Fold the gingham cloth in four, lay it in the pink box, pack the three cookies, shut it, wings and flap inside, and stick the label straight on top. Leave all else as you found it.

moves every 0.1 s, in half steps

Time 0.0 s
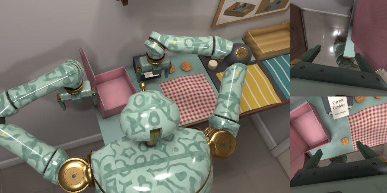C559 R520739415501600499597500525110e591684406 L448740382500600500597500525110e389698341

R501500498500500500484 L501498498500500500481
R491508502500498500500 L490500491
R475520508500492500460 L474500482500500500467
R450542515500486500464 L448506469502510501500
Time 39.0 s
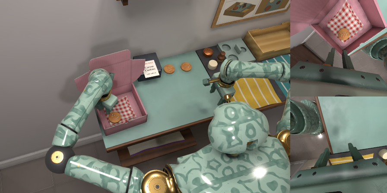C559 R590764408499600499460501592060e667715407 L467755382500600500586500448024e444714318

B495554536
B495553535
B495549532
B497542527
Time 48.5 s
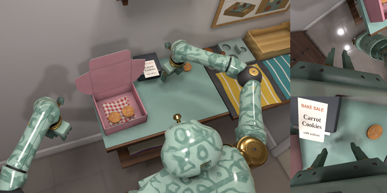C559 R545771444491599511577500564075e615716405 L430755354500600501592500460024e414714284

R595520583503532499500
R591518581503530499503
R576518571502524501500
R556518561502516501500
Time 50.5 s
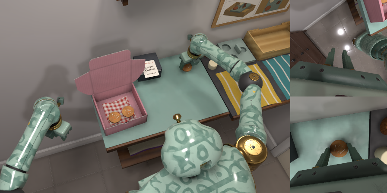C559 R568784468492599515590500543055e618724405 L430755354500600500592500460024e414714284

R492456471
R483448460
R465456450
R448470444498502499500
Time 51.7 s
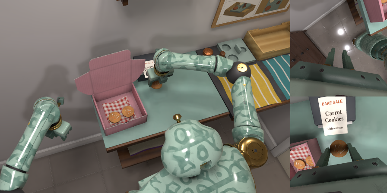C559 R526767429494599515592500540055e601710406 L430755354500600501592500460024e414714284

R394476434
R392476440500502500500
R388476447
R390478452
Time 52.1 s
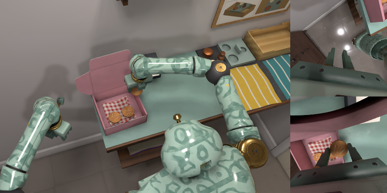C559 R500762415494599515592499539055e579705403 L430755354500600501592500460024e414714284

R401484460
R416492466
R438512477501502503500
R458534485
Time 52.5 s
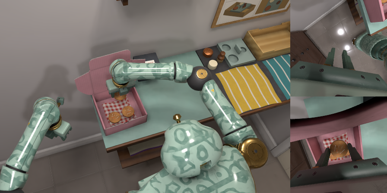C559 R485762409494599515592499538055e561706395 L430755354500600501592500460024e414714284

R479562493
R492578498
R500576500
R502562501
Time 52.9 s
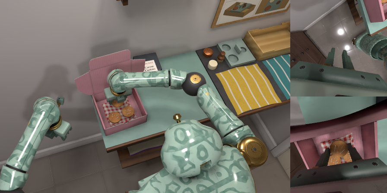C559 R482778408494599515592500538055e558714395 L430755354500600501592500460024e414714284

R502544501
R500532500500500500511
R500516500
R501506498
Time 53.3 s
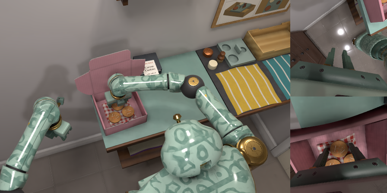C559 R482784408494599515592500538066e557719394 L430755354500600501592500460024e414714284

hold
hold
hold
R501478498 L503492508501502498500
R502454496 L506482519505506496500
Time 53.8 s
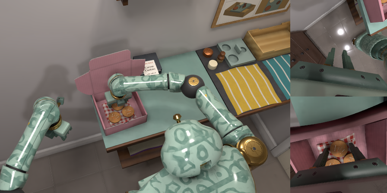C559 R482783408494599515592500538066e557718395 L430755355501600501591500459024e414714285

R504422493 L509468534508510493500
R507400490500498500496 L512458547509514491500
R514404489500490500500 L516448560512518490500
R523424490498480499490 L519442568514520487500
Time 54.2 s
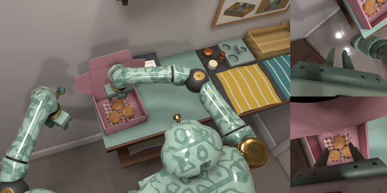C559 R484765406493599515591500541062e560708395 L433746364507599507587497450024e415712292

R538444492499464497500 L519440573515520485500
R549454492499452497487 L519438573515520485503
R558460492498442495500 L520440571515520488500
R562458494498436495487 L518446566515520488500
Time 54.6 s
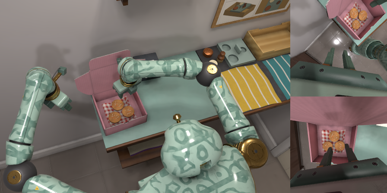C559 R491755405490599512577500563039e571704400 L436735378518597513579493439027e420708304

R560454502498432495500 L515458553516520486500
R555450511498432495500 L514470543516522486500
R550448521500434496500 L512484533516522486500
R545444530499434497500 L511494526517524484500
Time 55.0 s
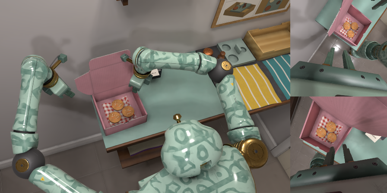C559 R504744407489599506533498594026e582703403 L440727389533592521566493425027e424708312

R538440540497434496500 L511504517519528481500
R532438548498434495500 L511514510522530480500
R527438552500436496500 L508518506522528480500
R526442550500440496500 L505518503518526482500
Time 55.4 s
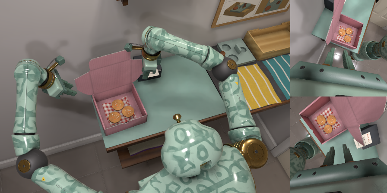C559 R511731417490599499486500599026e584700403 L442730392550583525548497412027e423715314

R522454541500454496500 L506512501514520487500
R514470525501470498500 L504508500509512491500
R508486511501484498500
R503494504 L501500498501502498500
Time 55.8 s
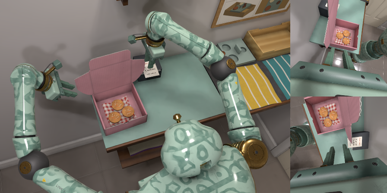C559 R515724423492600496461501592026e581697401 L442732393558577525539500408027e423719314

hold
hold
R492500516502502501500 L493498519
R483500534 L483498536
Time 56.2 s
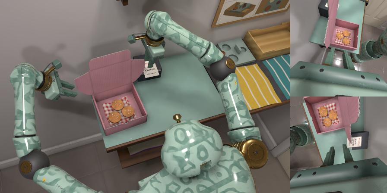C559 R514724424492600497461500592026e580697401 L442732394559577525538500408027e424718316

R476504546 L481500551
R475510548 L481504553
R481526533502502501500 L499516542499498502500
R488542514 L519530528
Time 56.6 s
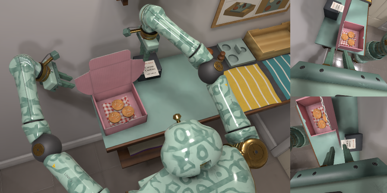C559 R509727433492600496462500592026e570699398 L439733404559577524538500408027e433714327

R494548503 L527538518
R496544500 L527534514
R498526499 L517520506
R501508498
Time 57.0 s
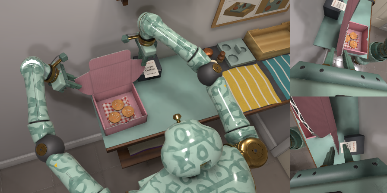C559 R508736434492600497462500593026e571705400 L444740407558578524539500408027e434719328

hold
R501498498500500500474 L499498497500500500473
hold
hold
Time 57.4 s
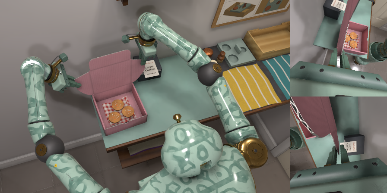C559 R508736434492600497462500593001e571705400 L444740407558577524539500408001e433719328

hold
hold
hold
R503498495502506501500 L503498495500492500500
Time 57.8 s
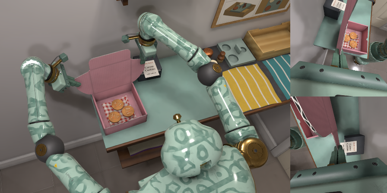C559 R508736434492600497462500593001e571705400 L444740407558577525539500408001e433719328

R503498490502516501500 L505498491500482500500
R504498484502532501500 L508498484500468500500
R504498479500544500500 L513498480498456499500
R505498478499552502500 L518498478498448499500
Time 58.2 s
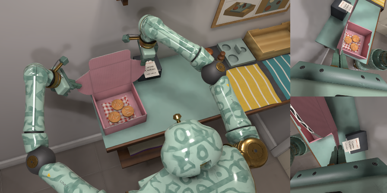C559 R509736431492600499482500598001e575704401 L445740405551578537558500419001e426724317

R501498476499556502500 L520498479500446500500
R499496475500558500500 L523500482500446500500
R497496476500556500500 L524500483498444499500
R494498477500556500500 L525500486498444499500
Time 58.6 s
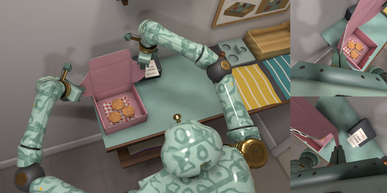C559 R509736426492600502523500597001e579700402 L449740401532577555586500449001e419726305

R492498476501556503500 L527500487500446500500
R490498475503556504500 L526500489500446500500
R491500473505554503500 L529502488504446502500
R493506465513552509500 L530508482513450505500
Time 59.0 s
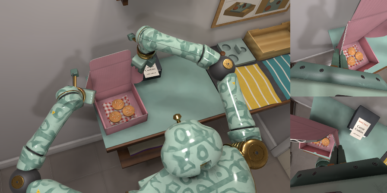C559 R507736421493599508560498580001e580696401 L454740399507576565599501487001e418723302

R498512456521548515500 L533514476524454506500
R500516453527546518500e533486501 L533520474529456506500
R498518456526544520500 L533522476529456504500
R496520460524544524500 L532524481531456500500
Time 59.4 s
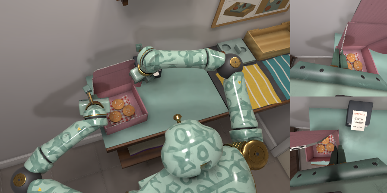C559 R507739412487595529584495554001e586692401 L461744394480560577597504522001e419725304

R495524461525542526500 L530526482534460500500
R502534461534528526500 L524534479540474505500e522554527
R509544460542512524500 L517542475545486512500e515568501
R513550462547504522500 L514546473545496517500e511574483
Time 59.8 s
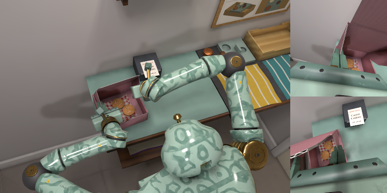C559 R507747404478581555594502535001e586688399 L466751389461533586590497543001e423736309

R512550468544502518500 L512546477543500518500e508564480
R507540477536500514500 L508538484533500515500
R505526487522500509500 L506524489520500508500
R501512494511500506500 L503510495509500505500
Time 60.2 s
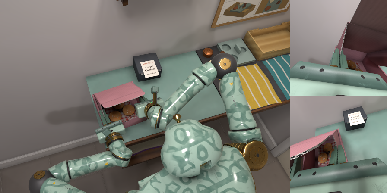C559 R509755399470561573594503535001e578688397 L467758386458506591591496542001e425747306

R501504498
L501500498
L501500498498502499500
hold
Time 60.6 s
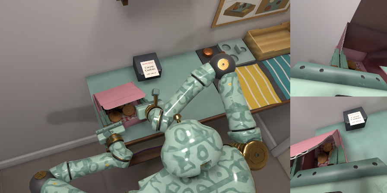C559 R509756398470560574594504535001e577689397 L468759386458504591591496542001e425748306

hold
R500498500500500500521
hold
hold
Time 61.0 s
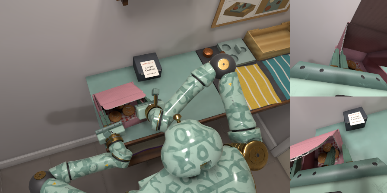C559 R509755399470561574593504535022e577689397 L468759385458505591591497542001e425747305

hold
R502498496
R506490483
R513480466501500498500
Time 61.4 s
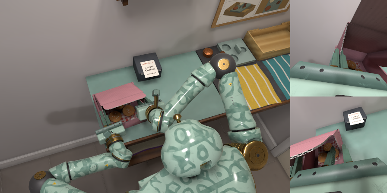C559 R510754396470560574593504535022e577688396 L468759385459505591591497542001e425747305

R518472456501498498500
R523470456500492496500
R524474472496482487500e536488505
R523478487493470478500e563514526
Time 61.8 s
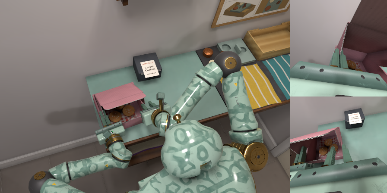C559 R514748389467564570590498544022e579681394 L468759385459505591591497541001e425747305

R525478495491458470500 L502500501
R531474496489448465500
R532470499489446465500
R530472502490450468500
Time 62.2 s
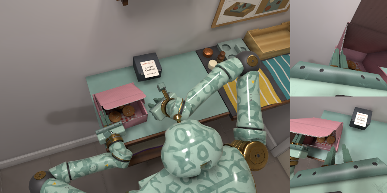C559 R521743388462577551566484573022e599687400 L468759385459505591591497541001e425747305

R521466515491458473500
R512458533495468479503
R503446564497480485500
R494436587498488490500
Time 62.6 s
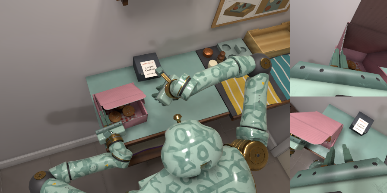C559 R523735396463584540548480585025e610690400 L468759385459505591591497541001e425747305

R485434589499490493500
R477442576499490493510
R465460547498484490500
R452478518497476485513
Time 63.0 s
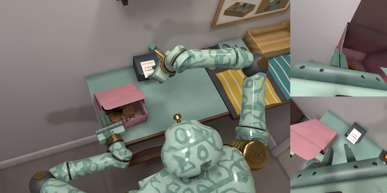C559 R517723412466588533537480591047e608690401 L468759385459505591591497541001e425747305

R435494487496464478500
R418504462493454470513
R409510446491448466500
R406512442489446465508
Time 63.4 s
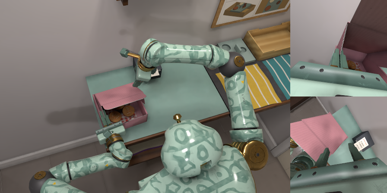C559 R500724404478596517499482598069e586688399 L468759385459505591591497541001e425747306

R409512444489446465500
R414512449491450466500
R433510459493462474500
R456506473495474484500
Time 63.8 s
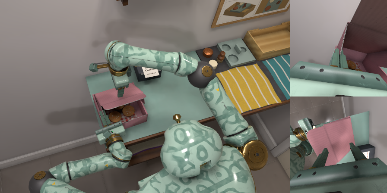C559 R485726395495600506467492594069e558689387 L468759385459505591591496541001e425747306

R479502489499486493500
hold
hold
hold
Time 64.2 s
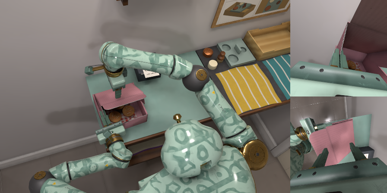C559 R482727393498600505461494592069e553689384 L468759385459505591591497541001e425747305

hold
R510508489501502503500
R517520480
R517528475502502501500
